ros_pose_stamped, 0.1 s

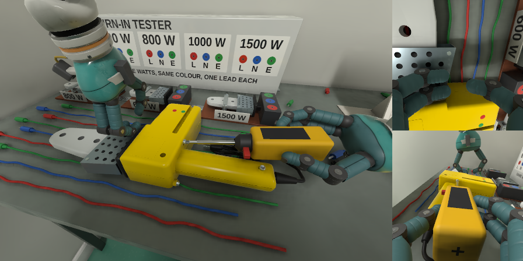R 392 -81 78, -11 98 -14, 97 14 19, 36, tips 0 -27 144, 12 28 145, -12 24 146. L 411 201 59, 27 -2 -96, 96 1 27, 19, tips 0 19 130, 12 -18 131, -12 -16 132. Base. Head 14 40. Camera 190 19 248, 75 18 -64, 23 -97 0
right_pose: {position: {x: 0.3919, y: -0.0811, z: 0.0785}, orientation: {x: -0.448, y: -0.609, z: -0.482, w: 0.444}}
right_gripper: {position: 0.0356}
right_thumb: {thumb_x: 0.0000, thumb_y: -0.0266, thumb_z: 0.1440}
right_index: {index_x: 0.0115, index_y: 0.0282, index_z: 0.1450}
right_middle: {middle_x: -0.0115, middle_y: 0.0241, middle_z: 0.1462}
left_pose: {position: {x: 0.4107, y: 0.2011, z: 0.0592}, orientation: {x: 0.699, y: 0.703, z: 0.089, w: 0.101}}
left_gripper: {position: 0.0191}
left_thumb: {thumb_x: 0.0000, thumb_y: 0.0193, thumb_z: 0.1296}
left_index: {index_x: 0.0115, index_y: -0.0181, index_z: 0.1306}
left_middle: {middle_x: -0.0115, middle_y: -0.0157, middle_z: 0.1317}
base: {forward: 0.0000, left: 0.0000, turn_left: 0.000}
head: {pan: 0.237, tilt: 0.697}

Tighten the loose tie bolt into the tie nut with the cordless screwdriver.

right_pose: {position: {x: 0.3905, y: -0.0717, z: 0.0804}, orientation: {x: -0.447, y: -0.608, z: -0.478, w: 0.448}}
right_gripper: {position: 0.0209}
right_thumb: {thumb_x: 0.0000, thumb_y: 0.0140, thumb_z: 0.1220}
right_index: {index_x: 0.0115, index_y: -0.0050, index_z: 0.1333}
right_middle: {middle_x: -0.0115, middle_y: -0.0091, middle_z: 0.1315}
left_pose: {position: {x: 0.4051, y: 0.1987, z: 0.0437}, orientation: {x: 0.696, y: 0.704, z: 0.099, w: 0.102}}
left_gripper: {position: 0.0315}
left_index: {index_x: 0.0115, index_y: -0.0176, index_z: 0.1308}
left_middle: {middle_x: -0.0115, middle_y: -0.0408, middle_z: 0.1390}
base: {forward: 0.0000, left: -0.0001, turn_left: 0.000}
